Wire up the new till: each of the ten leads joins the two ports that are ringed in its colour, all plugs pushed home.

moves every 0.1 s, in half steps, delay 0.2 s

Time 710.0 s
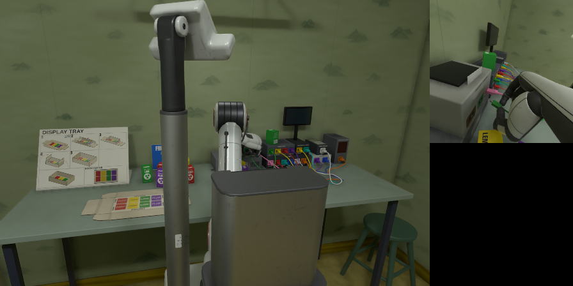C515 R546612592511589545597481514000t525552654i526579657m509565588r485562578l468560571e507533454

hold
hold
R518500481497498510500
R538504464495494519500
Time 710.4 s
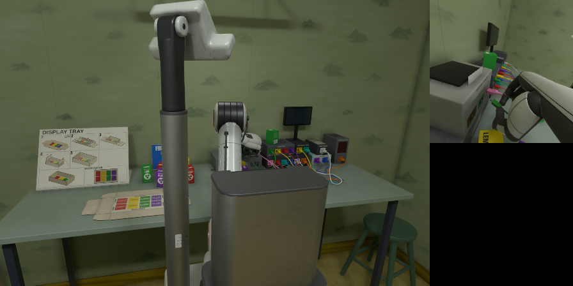C515 R546612592511589545597481514000t527552654i526580657m509564588r485562578l468560571e507534454

R549508452493490523500t502514493i502487492m500500501r500499501l501500501
R548516451491488522500t503516492i503485491
R538534461497488512500t503519490i504483489
R528554471501490502500t503521489i504480488
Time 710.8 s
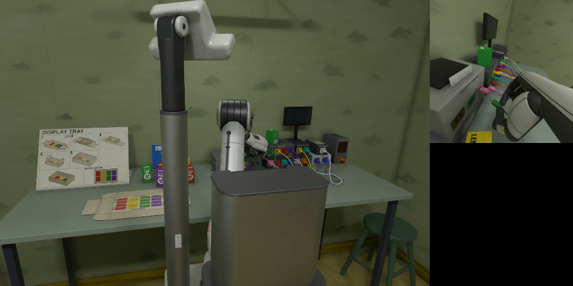C515 R552614586499591542598493518000t527552654i526580657m509564588r485562579l468560571e510531449

R520566477502492496500t504523487i504478486
R517566482504494495500t504524486i504477485
R510564490502496496500
R504562495
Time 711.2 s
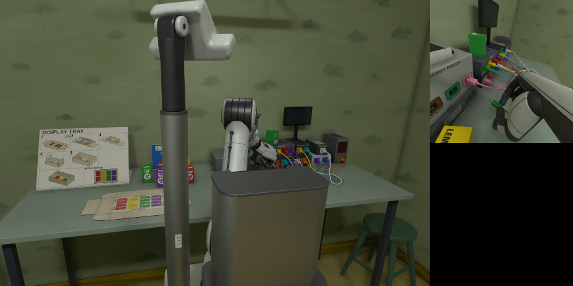C515 R559625579492591540596497526000t526552654i526580657m509564589r486561579l469560572e513530446

R500548497
R499534498t505522487i504479486r500500499
R499516498t504518490i502482489m500500499r500501498l500500499
Rt504514493i502487492m500501497r500501497l500501498
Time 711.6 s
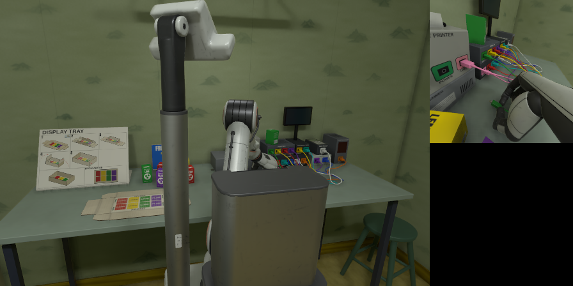C515 R560637578492591541596495528000t526552654i527579657m509564589r486561579l469560572e515532450

Rt503510495i500490494m500501498
Ri497489494r499500500l501500500
Ri501490495m500499502l501499501
hold
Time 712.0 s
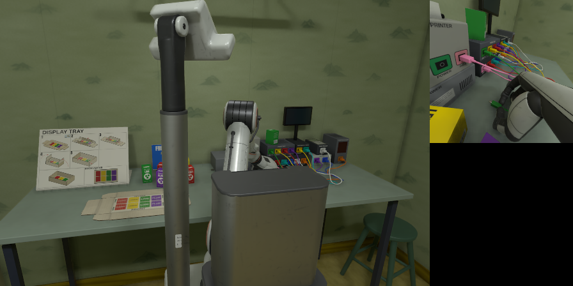C515 R560641578493591541596495528000t526552653i527580657m509565586r486562577l468561570e515532451

hold
hold
Rt502509496i502492496r500500501l500500501
R500498497502500499500t501504498i501496498r500500501
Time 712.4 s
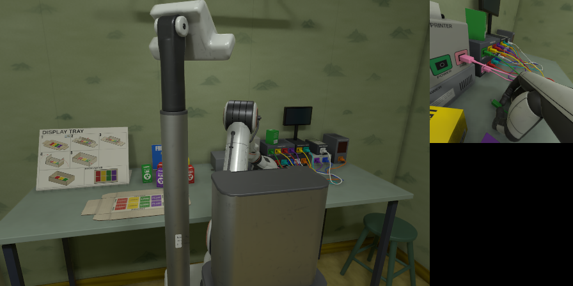C515 R560640578493591541596495528000t527551654i526580657m509564588r485562578l468560571e515532451

Rt500499500i500501500r500500499l501500500
R500500497r500500499l501500499
R499502498t500498500i500502500
Rt500498500i500502500
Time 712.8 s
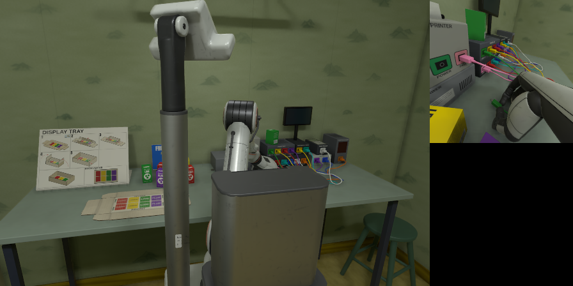C515 R560640578493591541596495528000t527551654i526580657m509564588r485562579l468560572e515532451

R499500498t500498500
R500500497t500498500i499502500
hold
hold
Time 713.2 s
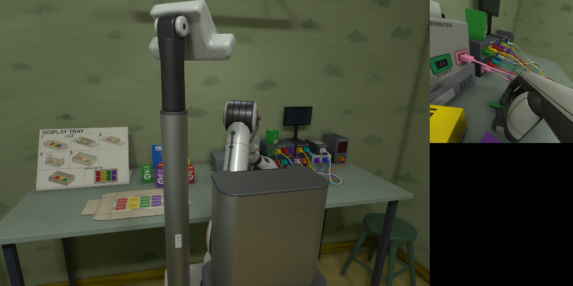C515 R560641578493591542596495528003t527549654i526583657m509564588r485561578l468560571e515532451

hold
hold
hold
hold
